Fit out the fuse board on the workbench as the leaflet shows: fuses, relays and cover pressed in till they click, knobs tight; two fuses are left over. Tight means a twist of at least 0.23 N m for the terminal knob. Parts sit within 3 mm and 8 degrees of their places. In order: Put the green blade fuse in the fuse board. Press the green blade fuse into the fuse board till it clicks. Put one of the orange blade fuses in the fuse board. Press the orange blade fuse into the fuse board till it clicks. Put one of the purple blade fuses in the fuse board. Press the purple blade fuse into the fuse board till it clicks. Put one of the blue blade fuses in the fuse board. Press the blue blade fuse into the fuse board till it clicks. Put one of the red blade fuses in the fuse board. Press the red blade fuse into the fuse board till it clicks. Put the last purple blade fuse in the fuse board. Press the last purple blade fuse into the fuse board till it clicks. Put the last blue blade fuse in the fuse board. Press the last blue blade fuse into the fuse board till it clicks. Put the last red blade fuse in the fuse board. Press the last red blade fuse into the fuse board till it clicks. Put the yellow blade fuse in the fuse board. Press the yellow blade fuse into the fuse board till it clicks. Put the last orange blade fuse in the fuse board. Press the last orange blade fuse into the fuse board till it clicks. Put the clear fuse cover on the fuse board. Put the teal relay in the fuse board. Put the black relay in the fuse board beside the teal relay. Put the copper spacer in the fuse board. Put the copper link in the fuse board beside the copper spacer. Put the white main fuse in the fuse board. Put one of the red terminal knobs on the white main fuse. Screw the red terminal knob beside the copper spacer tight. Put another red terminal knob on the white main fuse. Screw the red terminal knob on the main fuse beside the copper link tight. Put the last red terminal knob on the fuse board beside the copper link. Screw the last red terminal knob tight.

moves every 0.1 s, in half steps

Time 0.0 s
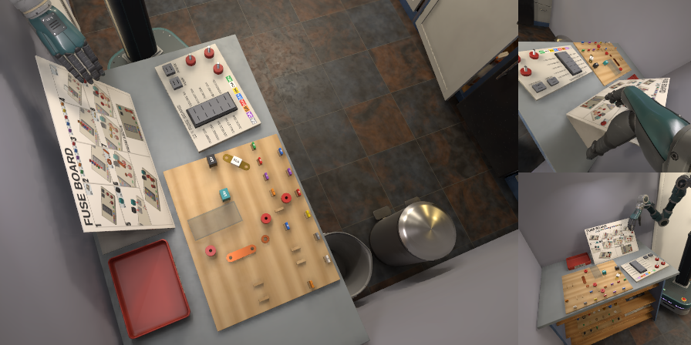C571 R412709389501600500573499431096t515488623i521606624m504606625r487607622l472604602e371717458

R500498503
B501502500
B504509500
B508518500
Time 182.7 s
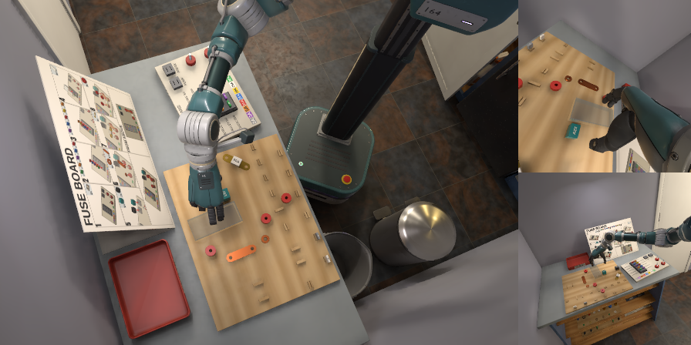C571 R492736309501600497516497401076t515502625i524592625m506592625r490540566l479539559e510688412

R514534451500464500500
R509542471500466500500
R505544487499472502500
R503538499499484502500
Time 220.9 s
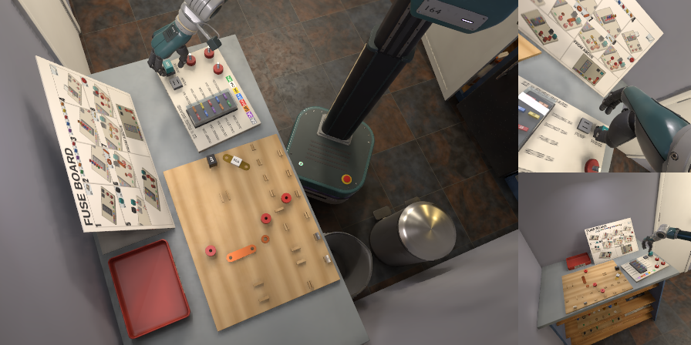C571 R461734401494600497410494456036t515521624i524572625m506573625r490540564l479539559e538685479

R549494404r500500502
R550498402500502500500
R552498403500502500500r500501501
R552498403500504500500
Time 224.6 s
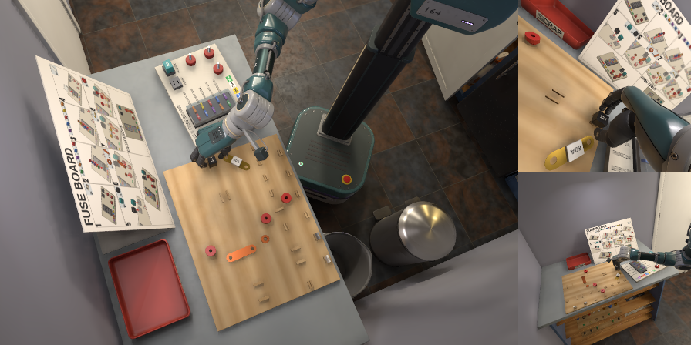C571 R489751344495600498407495462033t515523624i524570625m506571625r490540566l479539559e533709435

Ri500495500m500495500
Rt500504500i500495500m500495500
Rt500504500i500495500m500495500
Rt500504500i500495500m500495500
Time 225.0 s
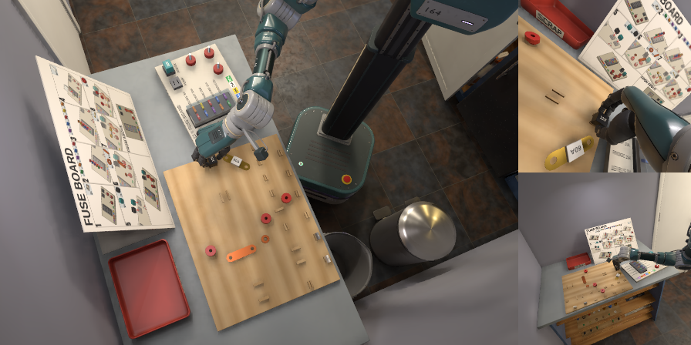C571 R489751344495600498407495462021t515528624i524564626m506564625r490540566l479539559e533709435

Rt500504500i500494500m500495500
Rt500500499i500499500m500499500
Rt501512496i499494497m499494497r500500499l500500499
Rt503525491i498488495m499489494r500500497l500500498
R503496502t504533487i497484494m499485493l501500497
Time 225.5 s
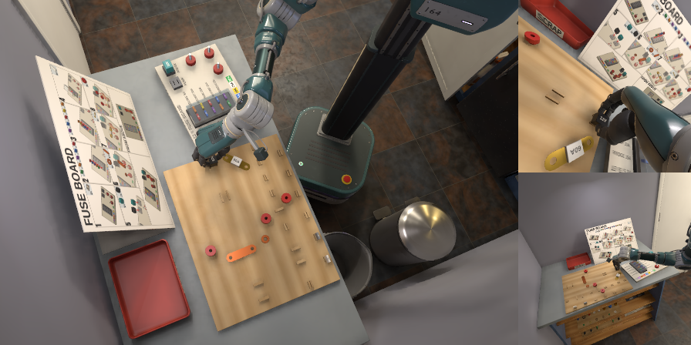C571 R489751344495600498407495462017t515530624i524562625m506562625r490540564l479539558e533709435

R502484501r500500497
R502470501i498483494r500500497l501501497
R501452503t503530487m500485493
R499438511500498500500r500500497l500500498
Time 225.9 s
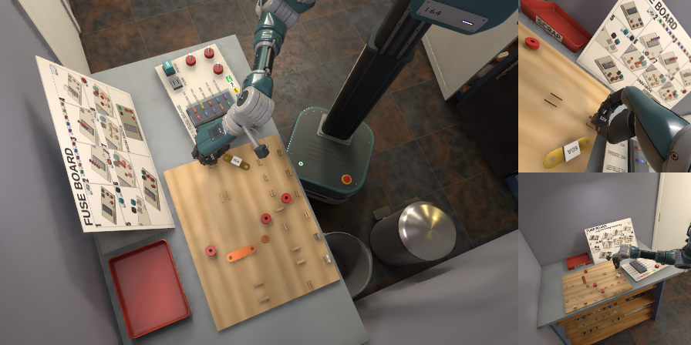C571 R489745344495600498408495462016t515531624i524562625m506562625r490540561l479540555e532708435

R487438536l500500498
R474448563500496500500r500501497l500500498
R462468584500494500500
R456486595i496484494l500501499
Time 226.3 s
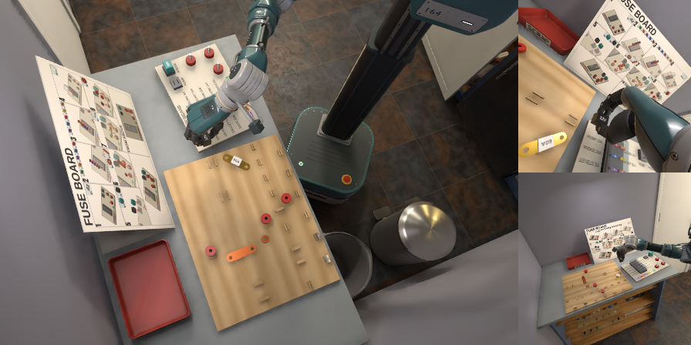C571 R484735355495600497409494460016t515531624i525562625m508562625r490541557l479540552e528702446

R454498598500496500500r499501499l500501499
R457500597500496500500e513458587
R456500599501496503500e516456582
R454500598501496503500r500501499l500501499e521460573
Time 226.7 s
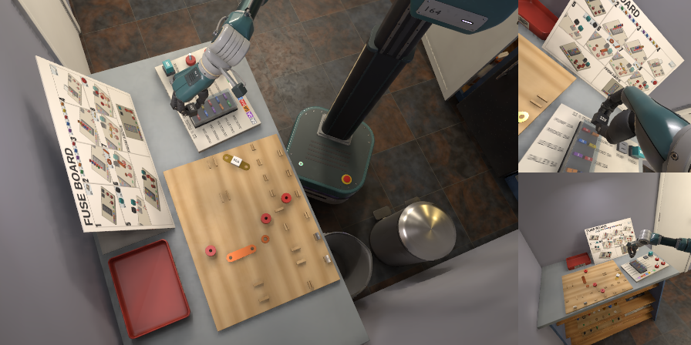C571 R474734376495600497410494457016t515531624i523562625m507562625r490542557l478541552e531694465

R455502596500494500500
R458502591
R463506582500496500500
R469512572
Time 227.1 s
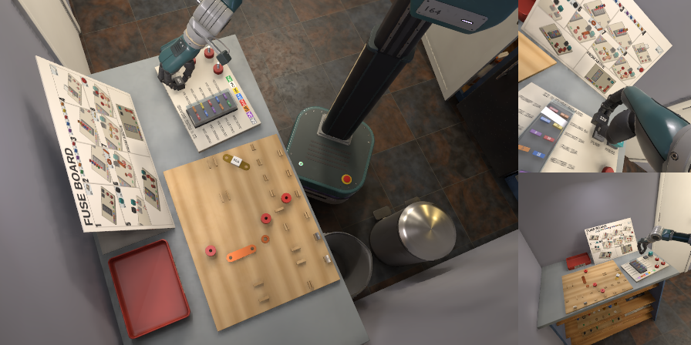C571 R464734395495600496412494453016t515531624i523562625m507562625r490542556l478542551e536687477

R478522552502498501500
R488532530502498501500
R496532511
R499526502
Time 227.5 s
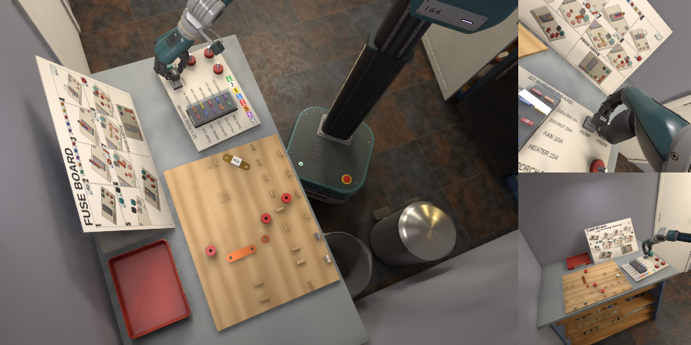C571 R460740403494600497412494452016t515531624i523562625m507562625r490542556l478542551e538685480

R502514497499498502500
hold
R503500499500500500500
hold
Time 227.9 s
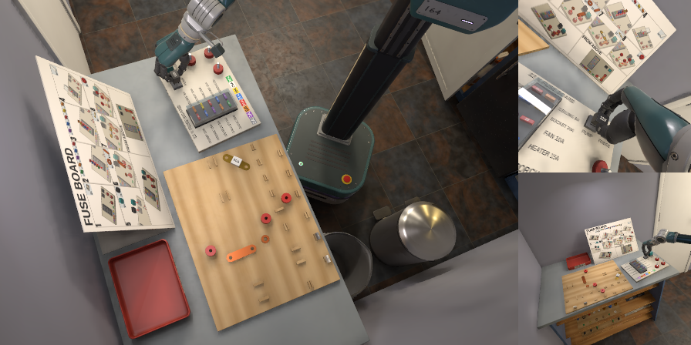C571 R460742403494600496413493452016t515531624i523562625m507562625r490542556l478542551e539686479

R503500499498500499500
R500506500496500495500
R499510502493500492500
hold
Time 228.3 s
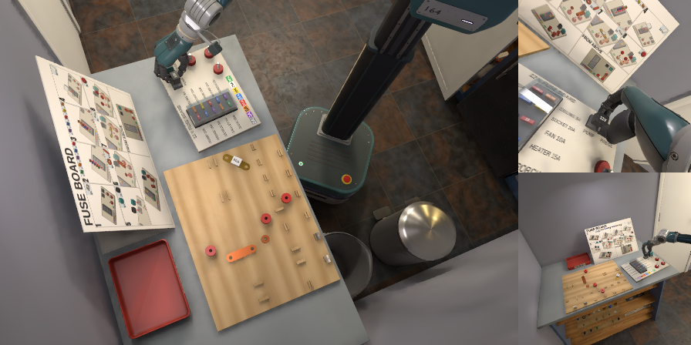C571 R460744403498600493412495452016t515531624i523562625m507562625r490542556l478542551e538686479

hold
R504498497
hold
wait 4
R502500497t505530487i498484494m498484493r500501500
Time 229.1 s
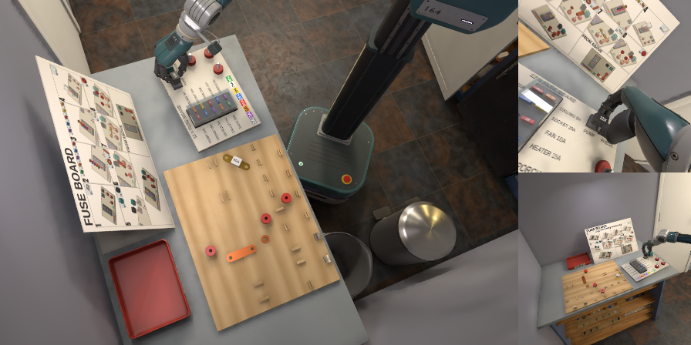C571 R460744403498600493412495452016t515531624i523562625m507562625r490542556l478542551e538685479

hold
hold
hold
R501500498
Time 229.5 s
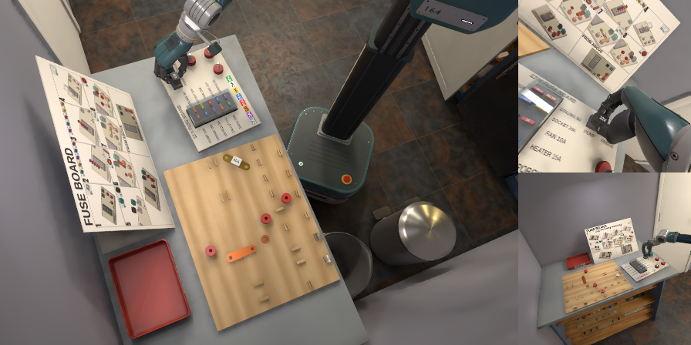C571 R460744403498600493412495452016t516531624i524562625m507562625r490543556l478542551e538686479

R499502497
R501506498
R502508497
R503510499
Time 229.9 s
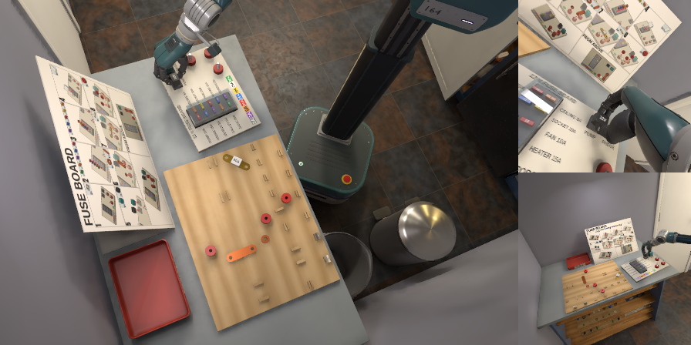C571 R460745402498600493412494452016t516531624i524562625m507562625r490543556l478542551e538686479

R503516499
R503524499
R504530500
R503530502t503530487m499485493
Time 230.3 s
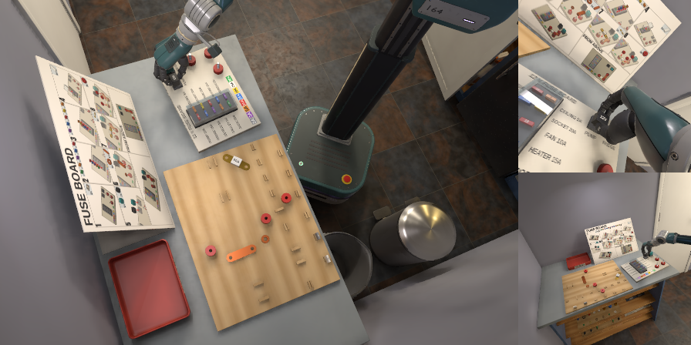C571 R460745402497600492413493452016t516532623i524562625m507562625r490543556l478542551e538687478

hold
hold
R503510502
R505496503
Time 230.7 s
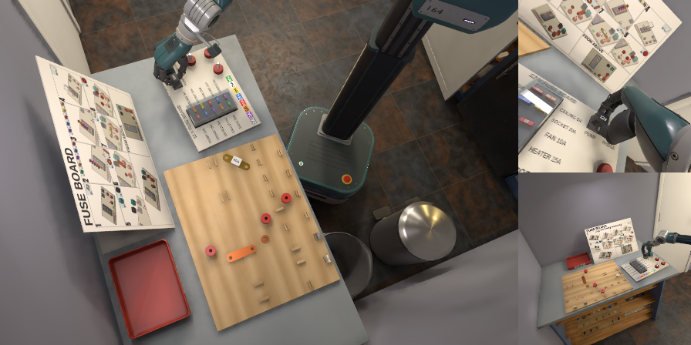C571 R460745402498600493413494452016t516531623i524562625m507562625r490543556l478542551e537686478

R503494502
hold
hold
hold
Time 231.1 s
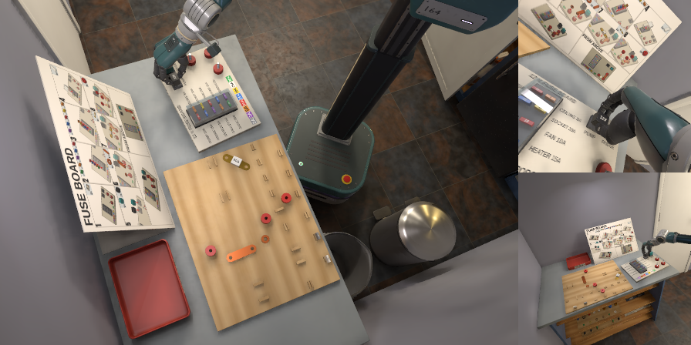C571 R460744402498600493412495452016t516531623i524562625m507562625r490543556l478542551e538686479

hold
hold
R503496499
R503494499
R503496502
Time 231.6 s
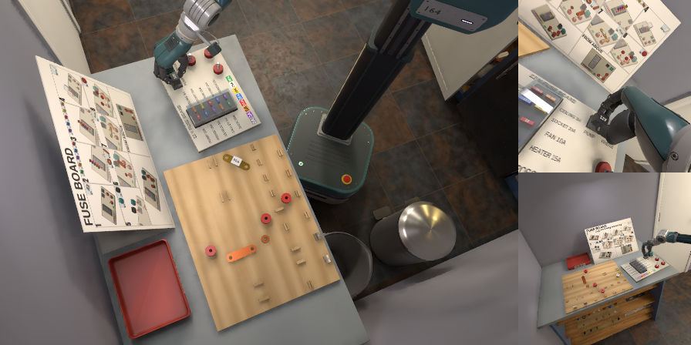C571 R460744402498600493412495452016t516531623i524562625m507562625r490543556l478542551e538686479

R503498504
hold
hold
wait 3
R503502499
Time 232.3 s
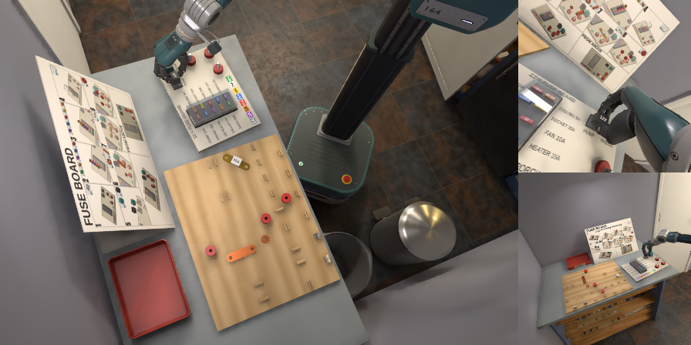C571 R460744403498600493412495452016t516531623i524562625m507562625r490543556l478542551e538686479

R504504497
R502506497
R501508498
R503510499
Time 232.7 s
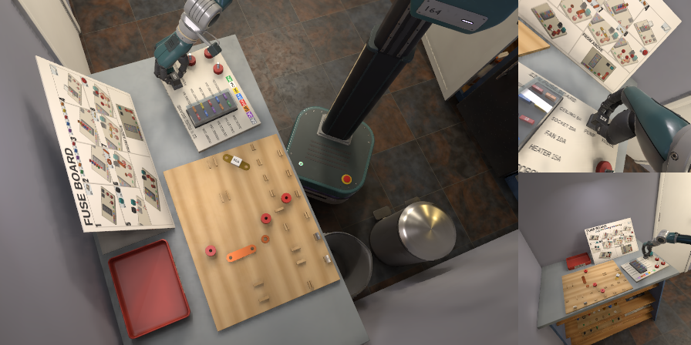C571 R460745403498600493412495452016t516531623i524562625m507562625r490543556l478542551e538686479

R503514499
R503522499
R503526499
R503526499
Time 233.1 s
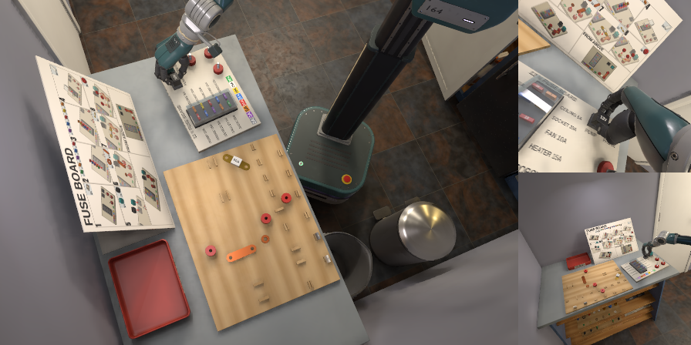C571 R460747403497600492413494452016t516531623i524562625m507562625r490543556l478542551e538687478

hold
hold
R502506501e495492504
R502496501
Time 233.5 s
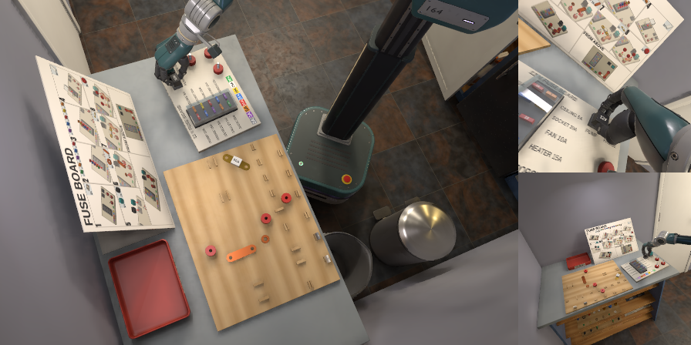C571 R460747403498600493413495452016t516531623i524562625m507562625r490543556l478542551e538686478

R503494499
R503494499
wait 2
R503496499t501516495i499492497m499492497
R503498499t500499500i500499500m500499500
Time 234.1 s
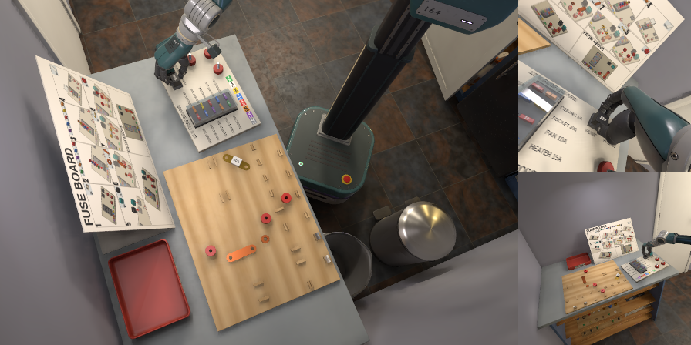C571 R460746403498600493412495452017t516531624i524563625m507563625r490543556l478542551e538686479

R503496499i500501500m500501500
Rt500499500i500501500m500501500
R503496499t500499500i500502500m500502500
R502494501t500498500i500502500m500502500
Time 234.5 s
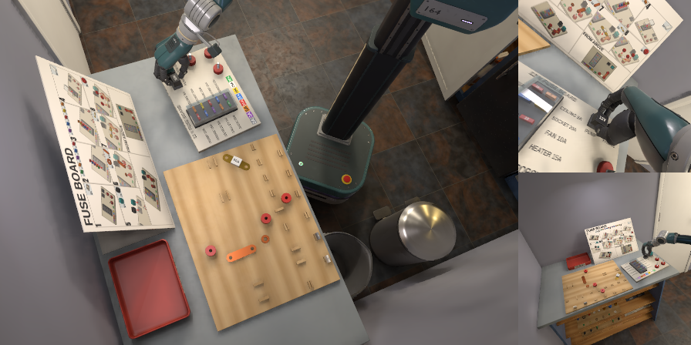C571 R460746403498600493412495452022t516528624i524565626m507565626r490543556l478542551e538686479

R502490501t500492500i500508500m500508499r500498503l500499503
R503484499t500493501r500497504
R503476499r500498507l501498506
R503470499t500499500
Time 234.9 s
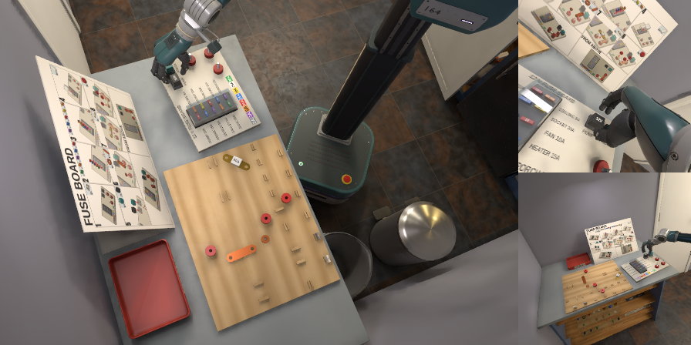C571 R460742403498600493412495452036t515521625i524572626m507572625r490540562l478540556e538684480

R501470498m499500501r500500504l500500503
R503474499r500500502l500500502
R503484499r500500502
R503494499
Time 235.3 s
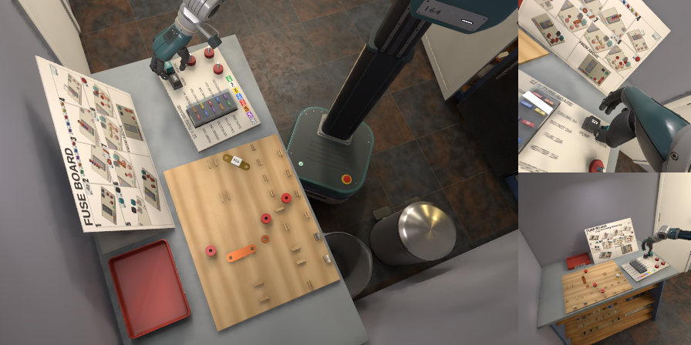C571 R460737403498600493412495452036t515522624i524573626m506572626r490540565l478539558e537683481

Rr500500501l501500501
hold
Ri499500500
Rt500496501i499505501m500496498
Rt499486502i497516502m499483486
Rt500475501i496525500m499474469
Rt500472498i495526497m500478461
